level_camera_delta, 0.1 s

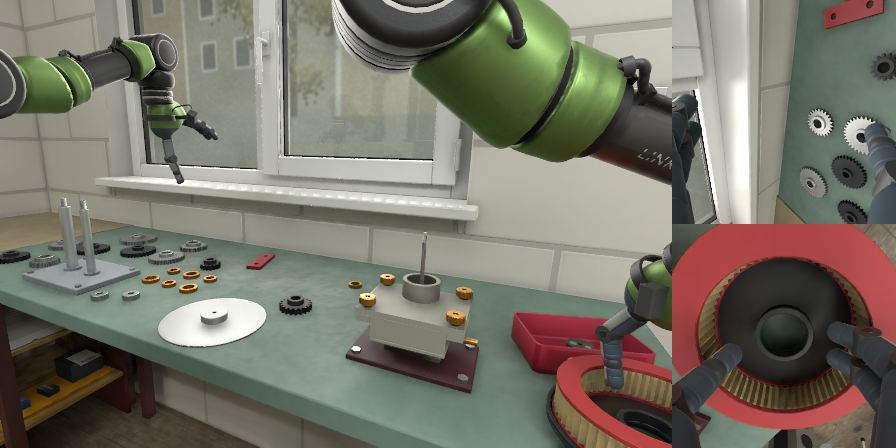R 341 257 337, 0 100 1, 25 1 -97, 68, tips 0 -43 146, 12 42 147, -12 42 147. L -347 27 915, 28 72 63, -32 69 -65, 126, tips 0 75 145, 12 -74 147, -12 -74 147. Base. Camera 315, 0 21 98, 100 -2 0

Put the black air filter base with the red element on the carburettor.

R500521500499500500501t500499500i500500500m500500500 L500500500 B500500500
